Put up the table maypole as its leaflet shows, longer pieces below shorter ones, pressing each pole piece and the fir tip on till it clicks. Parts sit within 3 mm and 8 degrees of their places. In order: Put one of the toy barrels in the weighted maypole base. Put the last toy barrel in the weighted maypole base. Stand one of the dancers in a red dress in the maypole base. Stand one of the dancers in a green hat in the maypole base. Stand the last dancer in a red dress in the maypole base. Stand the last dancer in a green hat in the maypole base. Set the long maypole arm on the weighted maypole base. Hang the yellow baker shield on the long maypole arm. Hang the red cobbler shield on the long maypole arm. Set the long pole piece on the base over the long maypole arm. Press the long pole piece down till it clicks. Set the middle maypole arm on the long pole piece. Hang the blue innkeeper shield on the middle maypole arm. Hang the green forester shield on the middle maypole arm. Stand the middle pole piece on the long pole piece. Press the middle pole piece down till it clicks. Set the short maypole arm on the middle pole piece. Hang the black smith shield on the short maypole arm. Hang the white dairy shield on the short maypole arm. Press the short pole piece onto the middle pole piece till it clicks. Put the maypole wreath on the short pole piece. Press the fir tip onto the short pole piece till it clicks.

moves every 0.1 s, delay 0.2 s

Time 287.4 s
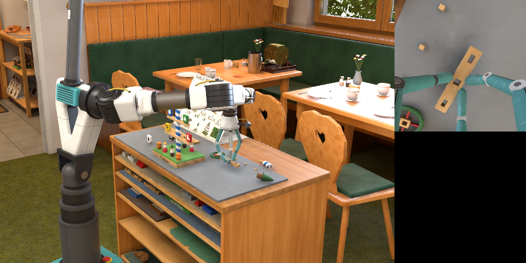C519 R531701760500600500418500443019t500481699i510509698m489510697e514610674

R482419509t500509498e494473501
R476419512e494471508
R469422515
R464426518
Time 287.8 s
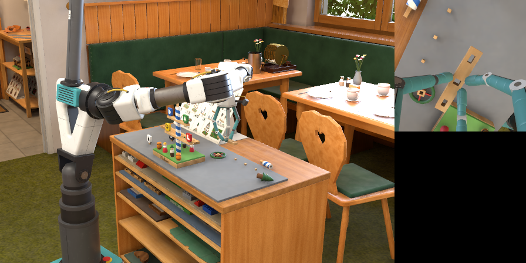C519 R527676762501600500418501443018t500481699i510509698m489509698e512601674

R457431522
R450436525
R443444529t500507498i498495499m502496499e490467530
R438452532m501496499e488466533
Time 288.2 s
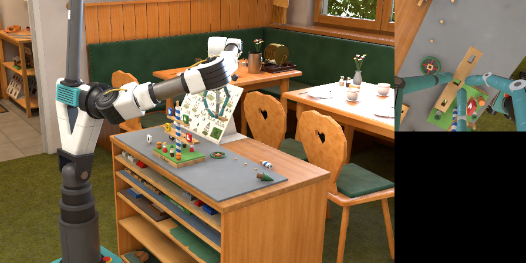C519 R514653769501600500418501443018t500481700i510509698m489509698e510590681

R434462535
R431472536500501501500
R431485536
R436498533
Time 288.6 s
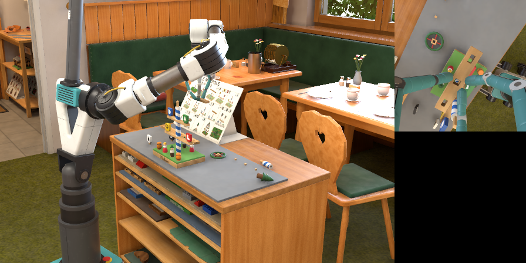C519 R494639780501600500418500443019t500481700i510509698m489509698e505579693

R451510525e493491528
R468517515t500508498m502496499e497498519
R484515507
hold
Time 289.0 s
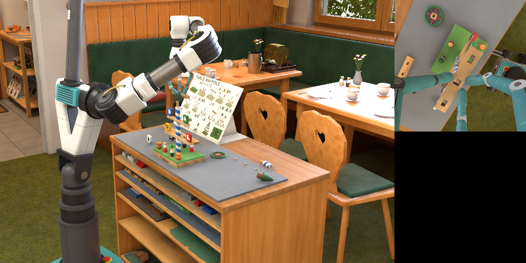C519 R477641789500600499418500443019t500481700i510509698m489509698e502575705

hold
hold
hold
hold
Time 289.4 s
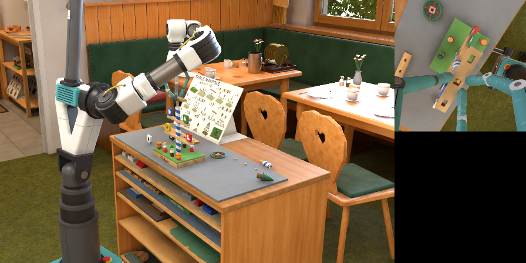C519 R475643790500600500418500443019t500481700i510509698m489510698e503575705

hold
R498500500500500499500
R499502500501500498500
R499504500
R499504500501500498500
R499505500
R498505500
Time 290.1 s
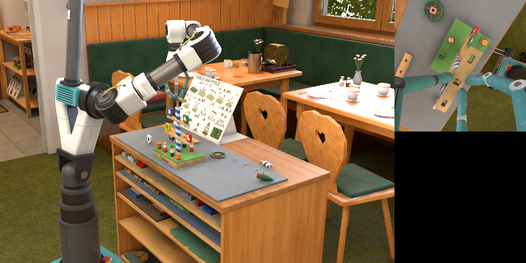C519 R475644790501600501418501443019t500481700i510509698m489510698e503575705

R498505500
R498505500
R498506500
R498506500
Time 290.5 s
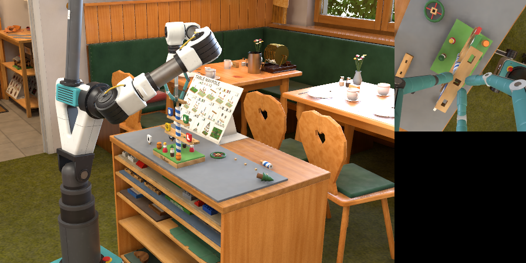C519 R475646790502600501418502443019t500481700i510509698m489510698e503576705

R499506500
R499506500
R499506500
R498506500t500507498m501496499
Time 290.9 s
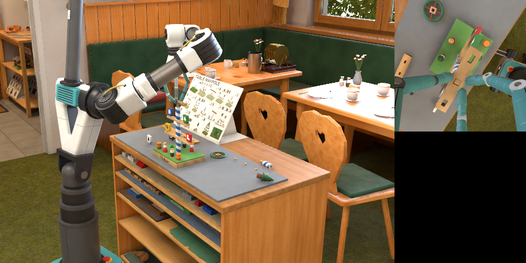C519 R475649790502600501418502443019t500481700i510509698m489510698e504577706

R498506500i498495499
R498506500
R499505500
Rm502496499
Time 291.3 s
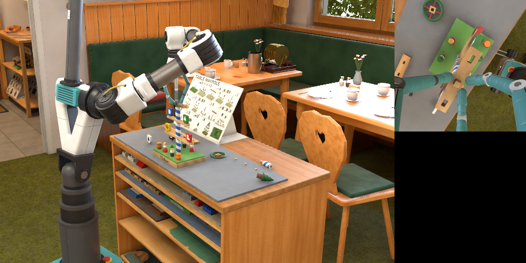C519 R475651790502600501418502443019t500481699i510509698m489510698e504578706

Ri497495498
hold
hold
hold
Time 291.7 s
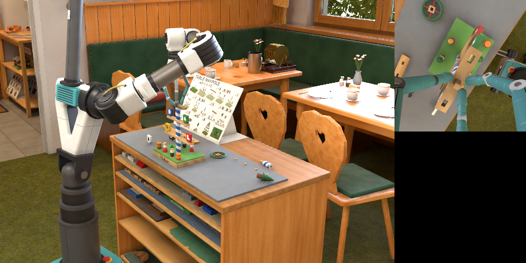C519 R475652790502600501418502443019t500481699i510509698m489510698e504578706

Rt500508497i497494498m503495498
R498500500
hold
Rm502495499
hold
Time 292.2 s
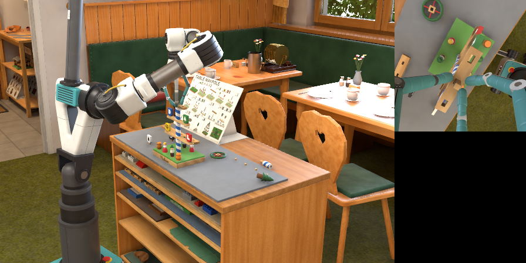C519 R475652790502600501418502443018t500481699i510509697m489509697e504578706

hold
Rt500505499i498497499m501497499
Rt500501500i500499500m500499500
Rt500499500i501500500m499500500
Rt500498500i502501500m499501500
R499499500t500498500i502501500m498501500
Rt500498500i503501500m497501500
Rt500495500i509503501m492503501
Ri510503501m491503501
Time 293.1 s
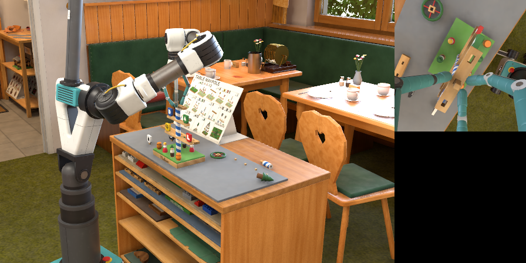C519 R475652790502600501418502443023t500478699i511511697m488511697e504578706

Ri508502501m492502501
Rt500499500i505501501m496501501
Rm498500501
Rm499500501
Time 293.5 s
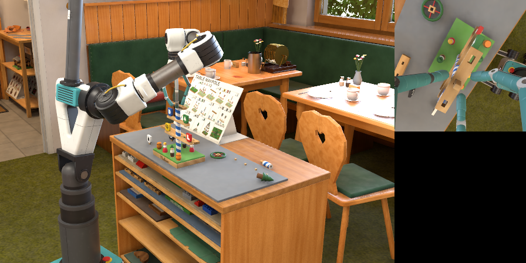C519 R475652790502600501418502443039t500473699i521514699m478514698e504578706

R498494500
R498484500
R497471505
R495460515500499500500
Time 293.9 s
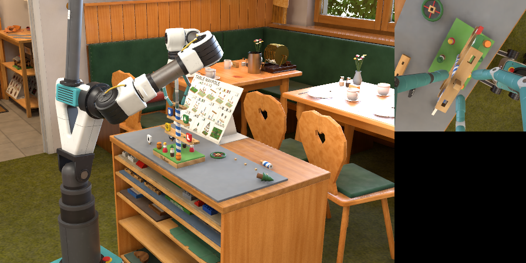C519 R475651790502600501418502443041t500473699i523514699m477514699e504578706

R492463531500498500500e486485527
R489482551499496500500e483490547
R486505566500495500500
R485525572500495500500
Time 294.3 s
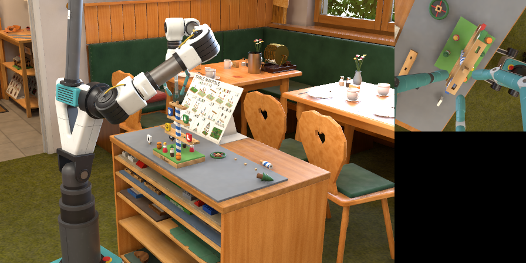C519 R474640798502600501419502442041t500473699i523514699m477514699e500573713

R485538571500495500500
R486547566500495500500
R487554561501495500500
R489561556501495500500
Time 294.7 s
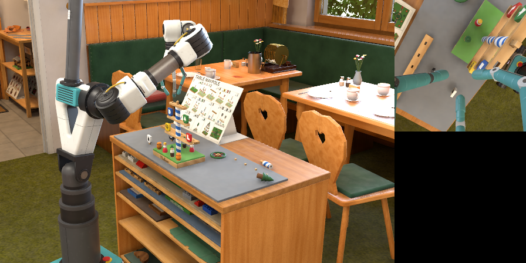C519 R469651821501600499422501437041t500473699i523514699m477514699e494578736

R490566549501495500500
R491571542501495500500e488540542
R492573534501495500500
R494573525501495500500
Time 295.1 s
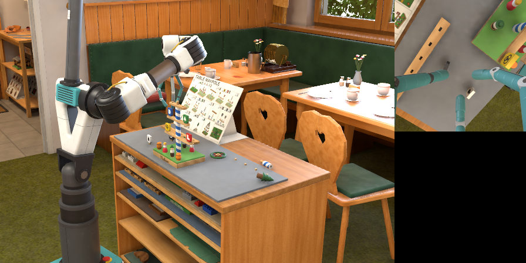C519 R466672838500600499426500433041t500473699i523514699m477514699e490590753

R495566516501495500500
R497554509
R498537504
R498520501501499500500
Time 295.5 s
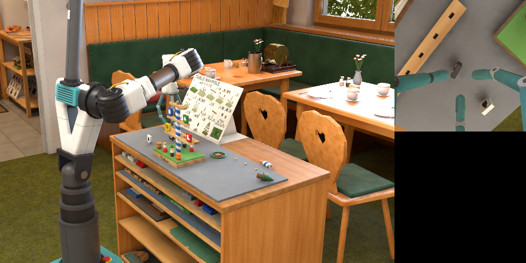C519 R465694845500600499430500429041t500473699i523514699m477514699e488602761

hold
hold
hold
hold
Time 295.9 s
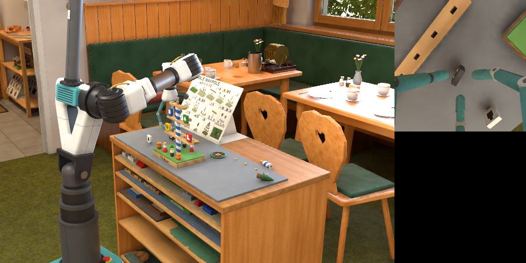C519 R465700846500600500430500428041t500473699i523514699m477514699e488605762

R499509500t500504500i497498500m504497500
R499518500
R499523500t500504500i497498500
R499521500i497498499m504498499
R498514500t500507498i492495498m509495497
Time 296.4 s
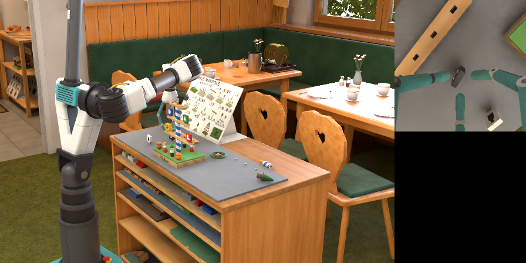C519 R465703846500600500430500428034t500477699i521512699m480511699e488608762

Rt500501500i500499500m501499500
Rt500499501i502501501m497502501
hold
Ri501501501
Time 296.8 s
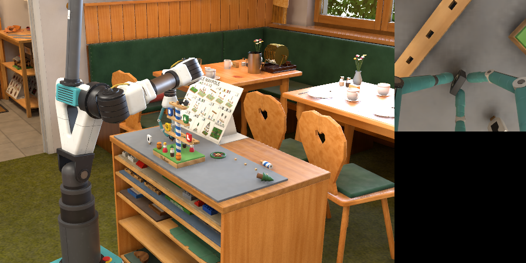C519 R465708846500600500430500428025t500480699i517509698m485509698e488610763

hold
Rt500505500i496498500m504498500
hold
Rt500506500i496497500m504498500
Rt500505500i496498500m504498500
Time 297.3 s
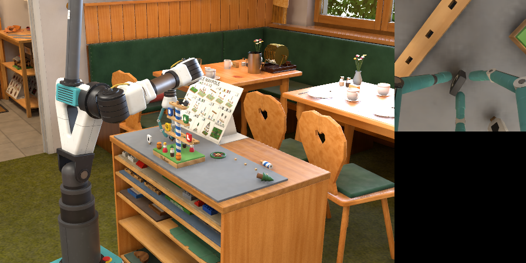C519 R465708846500600500430500428026t500481700i517510699m483510699e488610763

Ri496498500m503498500
Ri499499500m501499500
Rt500506498i494496498m505496498
Rt500507497i492495497m507495497
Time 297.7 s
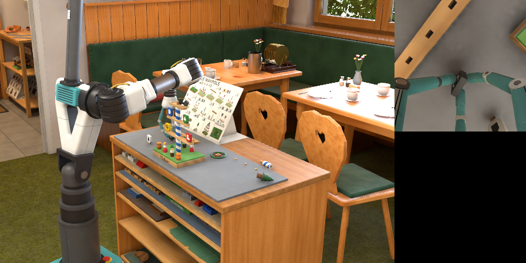C519 R465708846500600500430500428016t500486700i512508699m487508699e488610763

Rt500508497i492495497m508495497
Ri496495498m505495498
Ri499495499m502495499
Ri499494499
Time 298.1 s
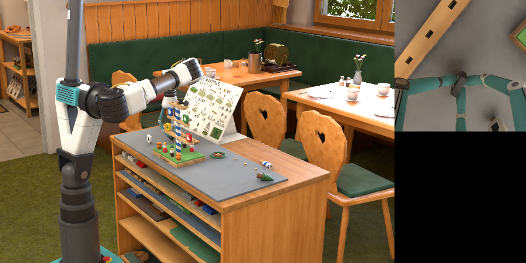C519 R465708846500600500430500428009t500488699i507507698m492507698e488610763

hold
Ri496496498m504496498
R499497500
R499490500
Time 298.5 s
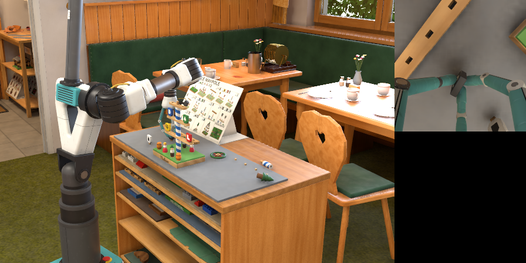C519 R465708846500600500430500428009t500488699i508506698m492507698e488610763

R499479499
R499463497500502500500i498495499m502495499
R499449494500503500500
R500438489499504500500
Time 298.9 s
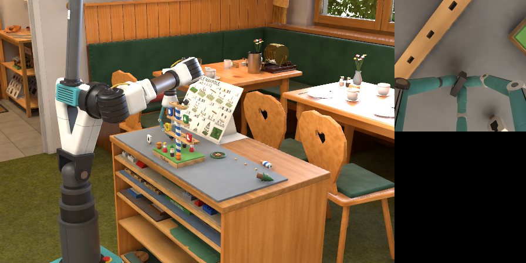C519 R465704845500600500430500428008t500488699i507507697m493507697e489607762

R500432482499504500500
R501430475499505500500e506460474
R501430469500505500500
R502432464500505500500
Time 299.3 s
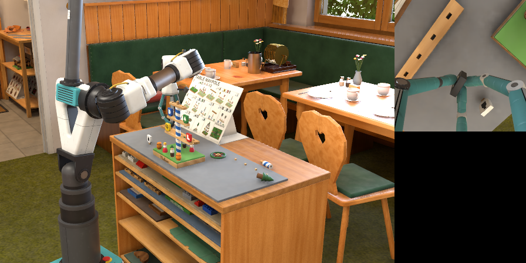C519 R465685842500600500427500431008t500488699i507507698m493507697e490595755

R502435459500505500500
R502439454499505500500
R502442450499504500500
R503445447499504500500
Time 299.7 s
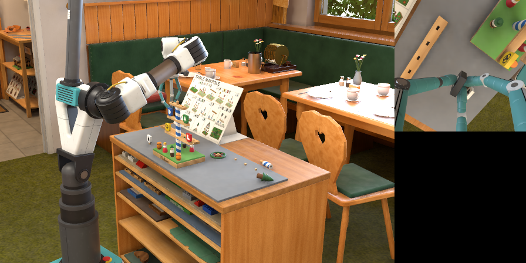C519 R467663830500600501423501436008t500488699i507507698m493507697e493583742

R504449445499505500500e509475449
R504458443499505500500
R503469446499504500500
R501487458499503500500
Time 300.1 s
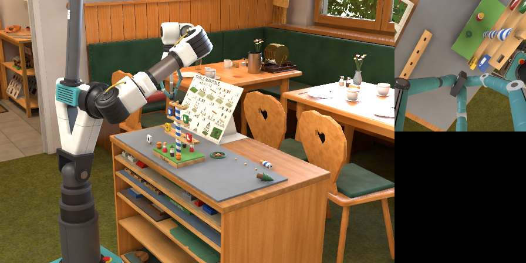C519 R468646813500600501420501440008t500488699i507507698m493507697e497574725

R501502473
R500507487
hold
hold
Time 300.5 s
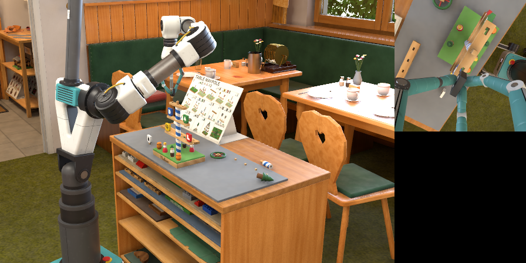C519 R469642799500600500418501443008t500488699i507507698m493507697e499573715

hold
R498500500
R498502501501501498500
R497503501503501495500
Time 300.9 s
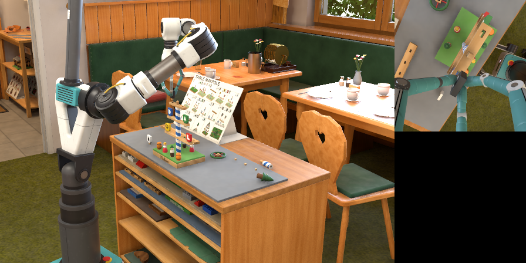C519 R469643799500600500418500443008t500488699i507507698m493507697e500573715

R497505501
R498506500
R499506501
R499506500
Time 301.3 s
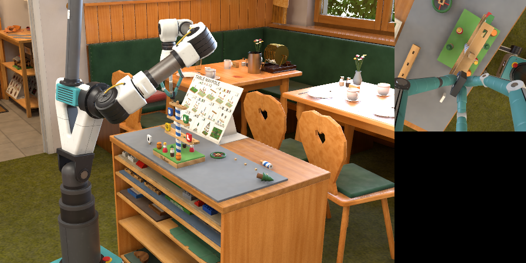C519 R469644799504600502418505444008t500488699i507507698m493507697e499573715

R498505500
R498505500
R499506500
R499506500
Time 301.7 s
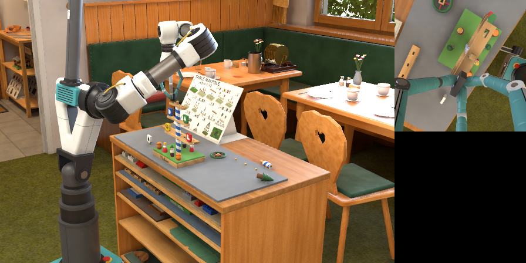C519 R469646799505600502418505444008t500488699i507507698m493507697e500573715

hold
R498502500501500499500
hold
hold
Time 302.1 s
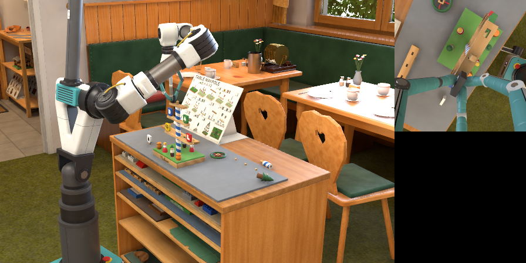C519 R470648799505600503418505444008t500488699i507507698m493507697e500574715

R499499500500500500500
hold
Rt500505499i498497499m502497499
Rt500501500i499499500m501499500
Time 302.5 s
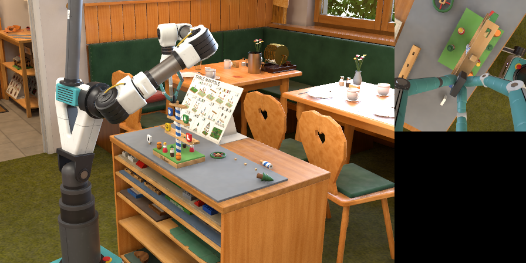C519 R470648799505600503418506444008t500488699i507507698m493507697e500574715

Rt500499500i501500500m499500500
Rt500499500i502501500m498501500
Rt500498500i503501500m498501500
Rt500498500i503501500m497501500
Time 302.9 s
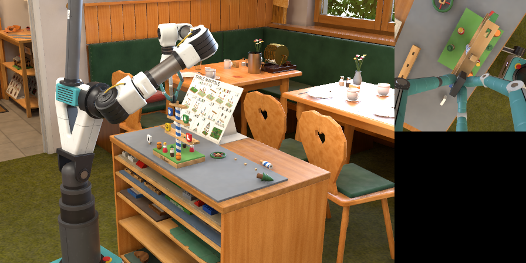C519 R470648799505600503418506444010t500486699i507508698m493508698e500574715

Rt500494500i507503501m494503501
Rt500494500i508503501m492503501
Rt500495500i507502501m493502501
Ri504501501m495501501
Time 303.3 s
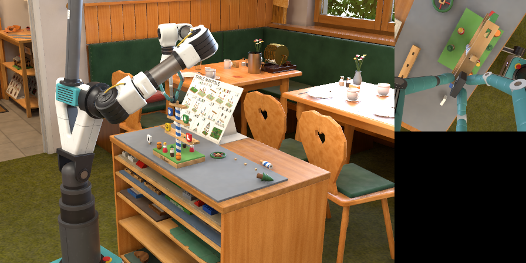C519 R470648799505600503418506444023t500480699i514510698m487510698e500574715

Ri502500501m497500501
hold
R498496500i501500500
R498487500
R497475501
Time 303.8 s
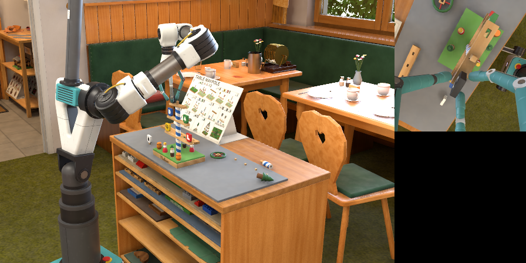C519 R470648799505600503418506444030t500478699i518511700m481511700e500574715

R494461504e490486500
R488458511e485483509
R476478526500500501500e482488528
R464506539499500501500
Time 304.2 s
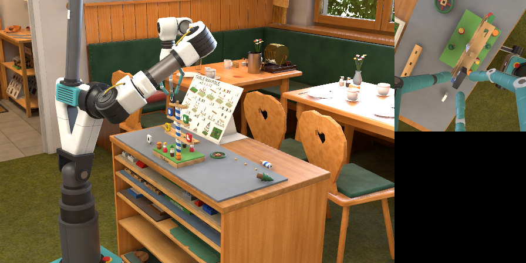C519 R468638800505600503418506444030t500478699i519511699m481511700e497570715

R458532548499501501500
R457546549499501501500
R459554545
R462559541500501501500
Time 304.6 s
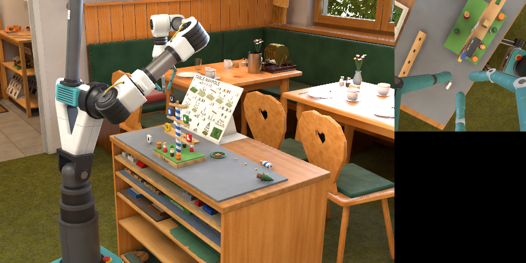C519 R457644814504600501417504444030t500478699i519511699m481511700e491570732

R465564537500501502500
R468567534e486530546
R473571529500500502500
R477573524500500501500
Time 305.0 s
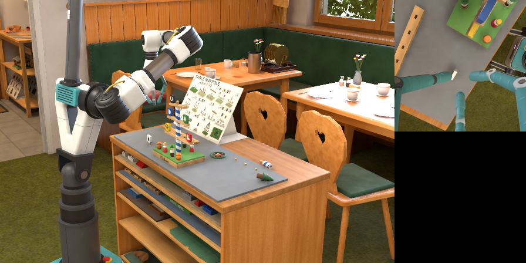C519 R445665827502600500417502445030t500478699i519511699m481511700e486579749

R482573518500501501500
R487568513500501501500
R492556507
R495541503
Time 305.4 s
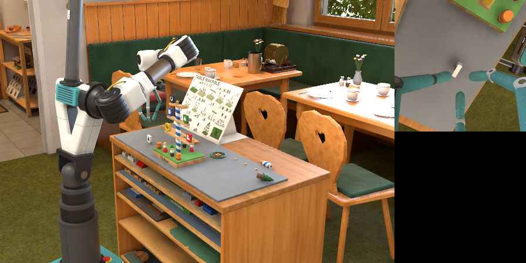C519 R439688834501600499416500445030t500478699i519511699m481511700e483591761

R498524501
hold
hold
hold
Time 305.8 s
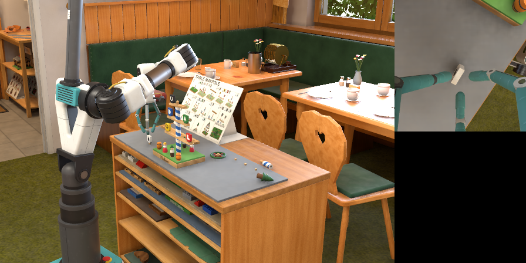C519 R438699835500600500416500446030t500478699i519511699m481511700e483597763

hold
R499509500
R500518500
R500523499
R500521500500501500500
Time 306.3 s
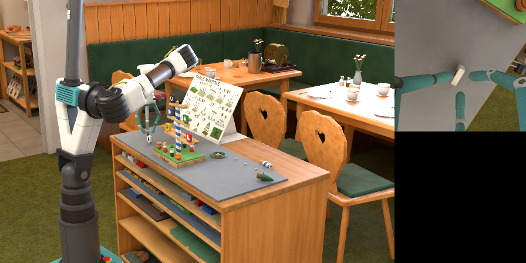C519 R438701835500600500416500446030t500478699i519511699m481511700e483598764

R499514500
R498507500
hold
hold
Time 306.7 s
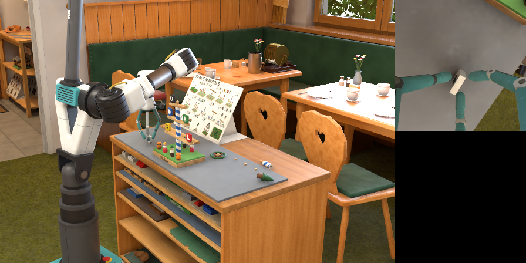C519 R438707835500600500416500446030t500478699i519511699m481511700e483601765

hold
Rt500503500i498498500m502499500
Rt500505500i496497500m504497500
Rt500505500m504497500
Rt500505500i496498500m504497500
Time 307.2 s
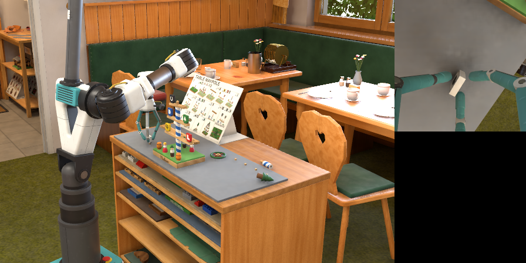C519 R438708835500600500416500446028t500480699i518510699m482510700e483601765

Rt500505500i496498500m505498500
Rt500501499i498499499m502499499
Rt500505498i493496497m507496497
Rt500507498i492495497m508495497
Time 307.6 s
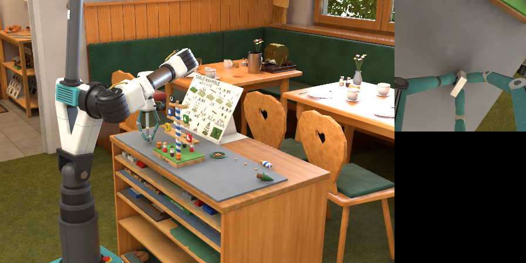C519 R438708835500600500416500446016t500486700i513508699m488507700e483601765

hold
Ri497496499m503496499
Rt500507498i500496500
Rm500495499
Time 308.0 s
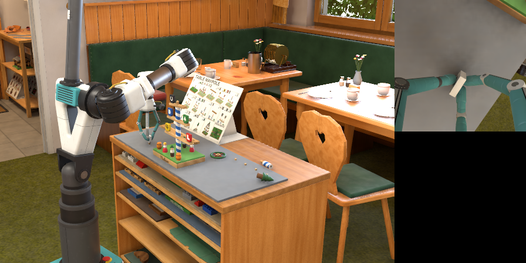C519 R438708835500600500416500446008t500487699i507506697m493506698e483601765

Rt500506498i497496499m503496499
hold
hold
R499489500
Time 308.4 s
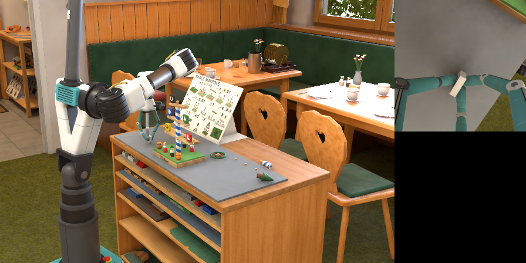C519 R438708835500600500416500446008t500487699i507506698m493506698e483601765

R499476499
R495459493500499500500
R491445485
R491436475e506462475
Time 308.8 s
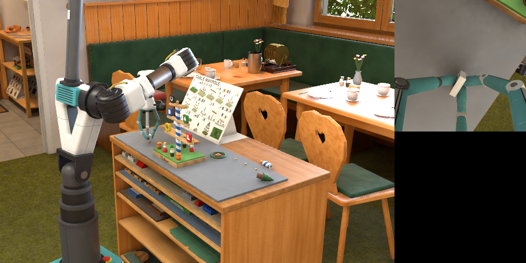C519 R438704834500600500416500446007t500487699i507506698m494506698e483598764

R495431467500499500500e509457466
R502431459
R509433455
R517437451499499500500
